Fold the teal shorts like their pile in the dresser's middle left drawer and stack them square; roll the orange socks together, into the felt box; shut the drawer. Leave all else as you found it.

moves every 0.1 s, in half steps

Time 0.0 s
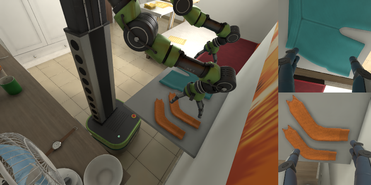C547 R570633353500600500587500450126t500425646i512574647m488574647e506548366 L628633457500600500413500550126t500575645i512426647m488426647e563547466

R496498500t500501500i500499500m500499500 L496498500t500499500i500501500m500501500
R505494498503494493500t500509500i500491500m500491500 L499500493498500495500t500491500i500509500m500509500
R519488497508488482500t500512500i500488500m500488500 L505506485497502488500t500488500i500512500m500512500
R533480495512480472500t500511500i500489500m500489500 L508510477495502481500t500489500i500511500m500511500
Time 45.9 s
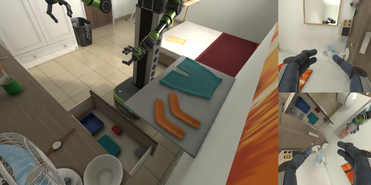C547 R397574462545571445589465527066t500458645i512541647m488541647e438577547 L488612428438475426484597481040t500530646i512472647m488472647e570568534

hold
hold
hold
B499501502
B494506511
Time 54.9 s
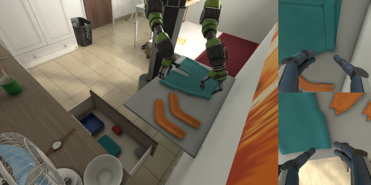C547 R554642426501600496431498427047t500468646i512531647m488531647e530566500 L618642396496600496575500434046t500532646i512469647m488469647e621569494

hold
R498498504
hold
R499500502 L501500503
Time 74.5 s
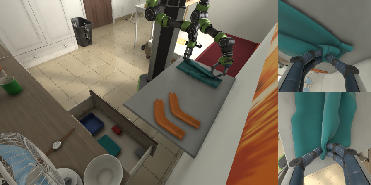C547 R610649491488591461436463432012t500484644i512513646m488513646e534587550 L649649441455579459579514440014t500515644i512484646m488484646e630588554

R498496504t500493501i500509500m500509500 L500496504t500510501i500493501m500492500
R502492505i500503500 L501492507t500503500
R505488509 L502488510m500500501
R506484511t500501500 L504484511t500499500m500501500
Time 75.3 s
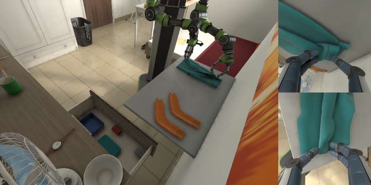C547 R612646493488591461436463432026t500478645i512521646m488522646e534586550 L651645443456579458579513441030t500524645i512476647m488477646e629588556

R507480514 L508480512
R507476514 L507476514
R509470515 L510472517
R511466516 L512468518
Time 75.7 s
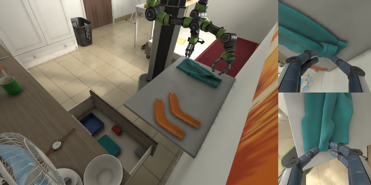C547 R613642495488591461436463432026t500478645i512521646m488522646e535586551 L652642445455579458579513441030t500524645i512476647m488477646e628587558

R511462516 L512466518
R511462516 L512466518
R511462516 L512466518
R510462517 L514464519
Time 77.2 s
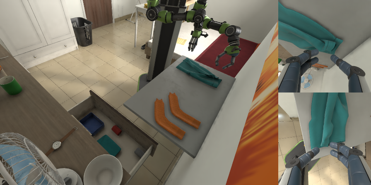C547 R616632500488591461436463432026t500478645i512521646m488522646e537586551 L656633450455579458579513441030t500524645i512476647m488477646e626587560

hold
hold
R491504485506498492500t500505500i500495500m500496500 L483500495507504490500t500509500i500492499m500491500
R484508471510496482500 L467504486512508481500t500517500i500483499m500483500
R479510458515494476500t500505500 L455506478516512472500t500524500i500476500m500475500
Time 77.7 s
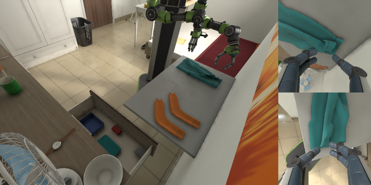C547 R616632498492593463436467431020t500481645i512518646m488519646e535586550 L654633449458582461579512440044t500531645i512470646m488470646e627587560

R477510453516492472500t500505500i500495500m500496500 L452508475517512470500t500520500i500480500m500480500
R476512450516492472500t500505500i500495500 L451506472516512468500m500487500
R476512450516492472500t500505500m500496500 L450508474517512470500
R478512451515494471500t500504500i500495500m500496500 L450508474517512470500
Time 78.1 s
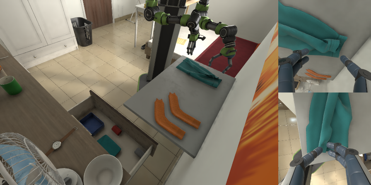C547 R613634490507596472435484426010t500487645i512513646m488515646e532587549 L647635445470591473576505435083t500551645i512451646m488451647e630588556

R477512453515494471500 L452508475517512470500
R477514453516492472500m500496500 L450508474517512470500
R477514453516492474500m500496500 L452508475517512470500
R479520458t500503499i500498499m500499500 L458514475511508479500
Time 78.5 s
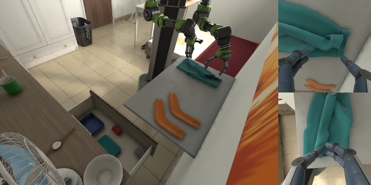C547 R610637482523596482437501422004t500490645i512510647m488511646e532586546 L640637441484597484572500431084t500551645i512450646m488450647e631588548

R482524466t500500501i500499500m500498500 L467522477
R485530474502500496500t500499500 L472528479
R487532479t500499500 L478530481
R489532484 L483532488
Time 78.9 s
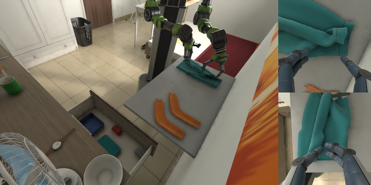C547 R607641477527595485438505422002t500490645i512509646m488509646e532586543 L635641437489599487571498429084t500551645i512450646m488450647e631588543

R493532491 L492532494
R497532497 L494532498
R498532499 L497532501
R500532500 L497532501
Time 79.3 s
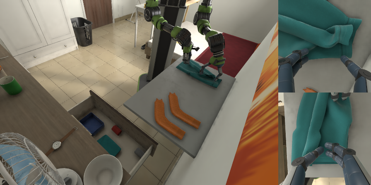C547 R607647475527595485438505422002t500490645i512509646m488509646e533586542 L634647436489599487570498429084t500551645i512450646m488450647e631587542

R499530502 L498530504
R499522502 L499522502
hold
hold
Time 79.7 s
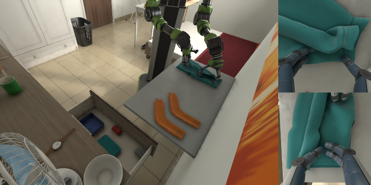C547 R607651475527595485438505422002t500490645i512509646m488509646e533585541 L634651436489599487571498429084t500551645i512450646m488450647e631587542

R497500501
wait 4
R502498501
hold
hold
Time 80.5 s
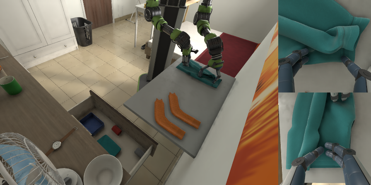C547 R607651475527595484438505422002t500490645i512509646m488509646e533585541 L634651436489599487571498429084t500551645i512450646m488450647e631587542

hold
R503500503506498501500 L502498505500502500500
R506500507514496502500 L506498507
R508502508520496504500 L508498508
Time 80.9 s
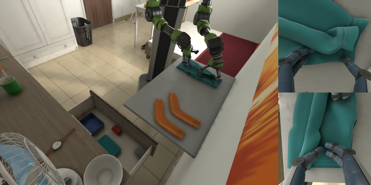C547 R607651476527596489439508421002t500490645i512509646m488509646e534585540 L635651436489599487570498429084t500551645i512450646m488450647e631587542

R509500508522496505500 L509500508
R511500514 L514500513
R514498517510498502500 L517498516
R516500522 L520498520
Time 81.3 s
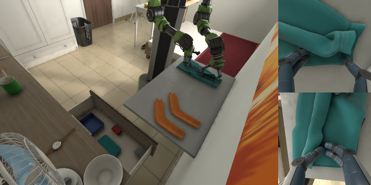C547 R609652478525597497439513422002t500490645i512509646m488509646e537584536 L637651438489598487570498429084t500551645i512450646m488450647e631588544

R518498523 L519498521
R520498524 L521498522
R519498521 L522498520
R519498521 L522498520
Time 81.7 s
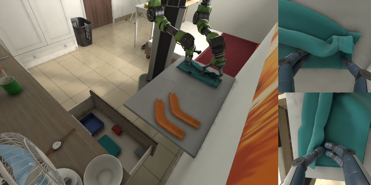C547 R613651481524597498440514422002t500490645i512509646m488509646e538584537 L640651441489599487570498429084t500551645i512450646m488450647e631588547

R519498521 L520498520
R518498523 L520498520
R518500523 L522498520
R518500523 L521498522
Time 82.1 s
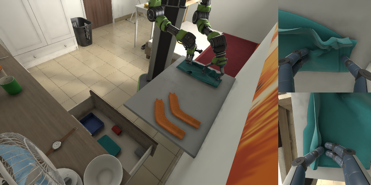C547 R616651484524597498440514422002t500490645i512509646m488509646e538584538 L644651444489598487570498429084t500551645i512450646m488450647e631588549

R519500521 L521500522
R519498521 L522500520
R517498521 L519498517
R513498516 L514498513
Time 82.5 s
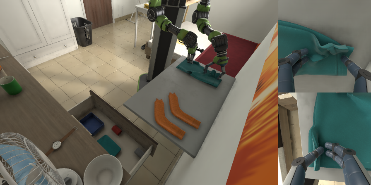C547 R619651488524597498440514421002t500490645i512509646m488509646e539584539 L647651447489599487570498429084t500551645i512450646m488450647e631588552

L507498509
hold
hold
hold
R502500510 L504498506
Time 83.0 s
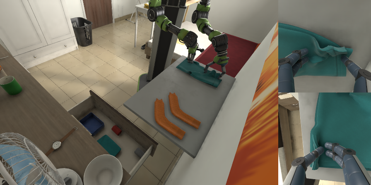C547 R620651488525597498440514422002t500490645i512509646m488509646e539584539 L648651448489599487570498429084t500551645i512450646m488450647e631588553

R505500518 L508498512
R509500524 L513498516
R511498524498500499500 L514498517
R511498524 L516498518
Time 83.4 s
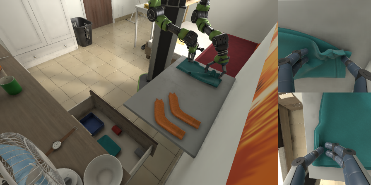C547 R621651491525597498440514421002t500490645i512509646m488509646e538584540 L650651450489598487570498429084t500551645i512450646m488450647e631588554

R509500524 L514500517
R510500526 L514500517
R510500526 L514500517
R510498526 L514498517
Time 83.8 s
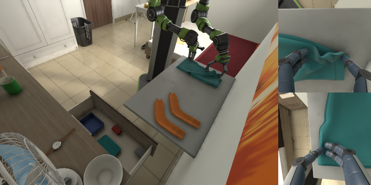C547 R623652495525597497440513421002t500490645i512509646m488509646e538585542 L653651452489598487570498429084t500551645i512450646m488450647e630588556

R510498526 L516498518
R510498526 L516498518
R511498524 L514498519
R510496522 L514494517
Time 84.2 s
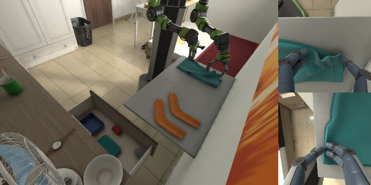C547 R625651499525597497439513422002t500490645i512509646m488509646e538585544 L655651455489598487570498428084t500551645i512450646m488450647e629587558

R508492521 L514490517
R509488519 L515488515
R507484518 L511486516
R503474514 L508476512
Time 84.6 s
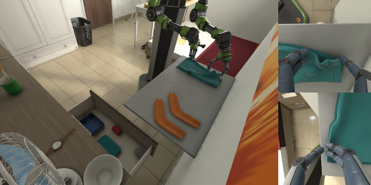C547 R627650502525597497440513421002t500490645i512509646m488509646e537585545 L658649457489598487570498428084t500551645i512450646m488450647e629587560

R498464510 L502468510
R495456507 L498460506
R493452506 L496458505
R491452505 L494456504
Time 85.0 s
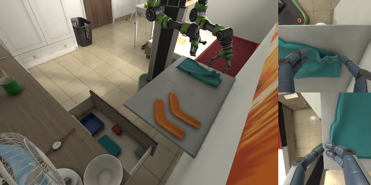C547 R626643503525597497440513421002t500490645i512509646m488509646e536586546 L658643458489598487570498429084t500551645i512450646m488450647e628587561

R492454503 L496458505
R494466504 L497468503
hold
hold
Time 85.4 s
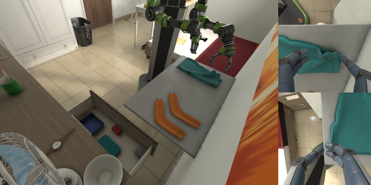C547 R625638503525597497440513422002t500490645i512509646m488509646e535586547 L657639458489599487570498429084t500551645i512450646m488450647e628587561

hold
hold
R481486479506514496500t500495500i500505500m500505500 L495498496501498498500t500496500i500505500m500504500
R462474457511528494500t500486500i500513500m500513500 L493496491503498499500t500488500i500513500m500512500
R444464439517538492500t500479500i500519500m500520500 L491496485503498497500t500488500
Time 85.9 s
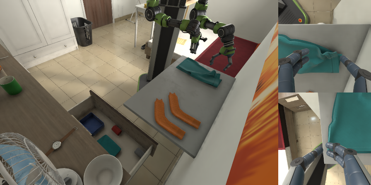C547 R623636500526597498435516426011t500485645i512513646m488513646e534586547 L657639457489599487570498429076t500547645i512455646m488454647e629587561

R435460433518540493500t500475500i500525500m500526500 L491496485505498498500t500488500i500512500m500512500
R434458432519542491500t500473500i500528500m500526501 L490496483t500499500i500501500m500501500
R433456434519542491500t500472500i500530500m500529500 L490496483504498500500t500493499i500505499m500505499
R432456436519540491500t500476500i500526500m500525500 L491498485503498497500t500497500i500503500m500503500
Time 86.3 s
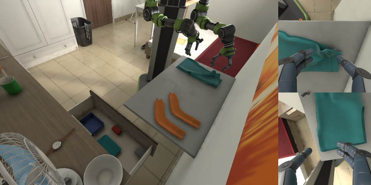C547 R613630489531595502421527445073t500454646i512544647m488544647e530587547 L656638454490599490571500430058t500538645i512463646m488463647e630588557

R429456437519540491500 L491498485503498497500t500495500i500505500m500505500
R428456436520540489500 L492498483503498497500t500499500i500500501m500501500
R425456437518540488500 L492498483503496497500t500491498i500506499m500507499
R422456438519538486500 L492498483t500498500i500502500m500503500
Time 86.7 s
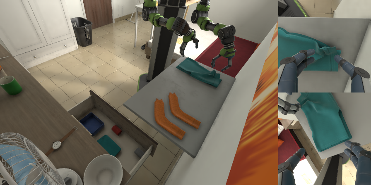C547 R602623478537593506413537467104t500439646i512560647m488560647e528587546 L655638452492599492572500431048t500532645i512467646m488467646e631588553

R422456440517538486500 L490498483503498499500t500495500i500505500m500504500
R421454442517536486500 L492500483505498498500t500503501i500500501m500500501
R421454442517536486500 L492500483
R420452443517536486500 L492502483503496497500m500499500
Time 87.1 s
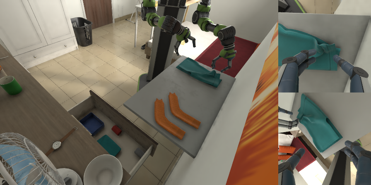C547 R590615468546589506412546489104t500439646i512560647m488560647e525587545 L654639449493600494573501432044t500531645i512470647m488470647e631588549

R417454444515536485500 L492502483i500499500
R416454448516536483500 L492502483503498497500
R413452449516534483500 L492502483503498497500
R412452451514534482500 L492504483503498497500
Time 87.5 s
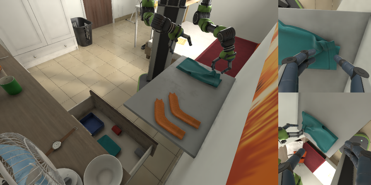C547 R577608459555583505417554512104t500439646i512560647m488560647e523586543 L652639446494600496574501433046t500532645i512469647m488469646e632588546

R412452451514532482500 L491506485503496497500
R411452453512532481500 L492506483
R411450455513532480500 L492506483502498496500
R409450458511532479500 L492506483502498496500
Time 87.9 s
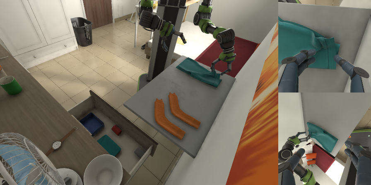C547 R563600450564577500427561530104t500439646i512560647m488560647e520586540 L651641443496600497575501434046t500532645i512469647m488469646e632587542

R408450460511530479500 L492506483502498496500
R405450463511530479500 L492506483502496496500
R404450465511528479500 L492508483503496497500
R405450467510528478500 L492508483
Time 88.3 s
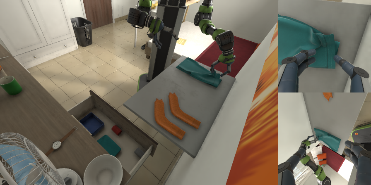C547 R548592443572569494441566546104t500439646i512560647m488560647e516585537 L650642440498600499576501435046t500532645i512469647m488469646e632587538

R404450469508528477500 L492508483502498496500
R405450472508528477500 L491510485502498496500
R410452476507526479500 L493508486502498496500
R435464485504518486500 L494506489
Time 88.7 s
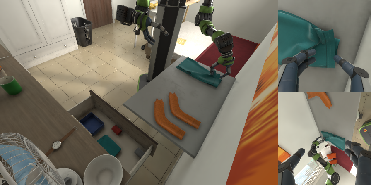C547 R533584438579560485458570557104t500439646i512560647m488560647e512584535 L649643437500600500577500436046t500532645i512469647m488469646e632587535

R465478491501510492500 L498502495501498498500
R487492499
hold
hold
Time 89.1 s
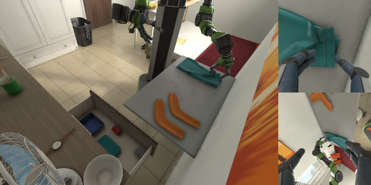C547 R529581436580557482463571560104t500439646i512560647m488560647e510584534 L649644436501600500577500437046t500532645i512469647m488469646e632586534

hold
hold
hold
L502500501
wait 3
L501510503
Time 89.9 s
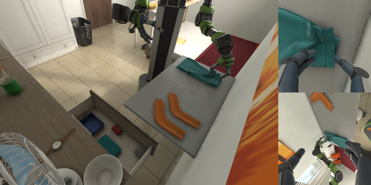C547 R529581437580557482463571560104t500439646i512560647m488560647e510584534 L649644436501600500578500437046t500532645i512469647m488469646e632586533

L502522505
L501532507499502502500
L500534509
L501530507
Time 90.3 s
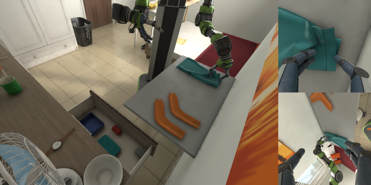C547 R529581437580557482463571560104t500439646i512560647m488560647e510584534 L649648436500600500577500436046t500532645i512469647m488469646e632586534

L500522504
L501518503
L499512502
L499508502
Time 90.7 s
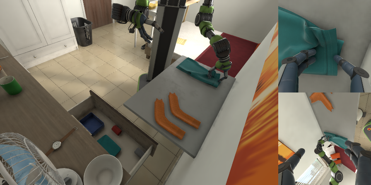C547 R529581437580557482463571560104t500439646i512560647m488560647e510584534 L649652437500600500577500436046t500532645i512469647m488469646e632586534

hold
hold
L501500503
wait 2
L501500503
L501504503
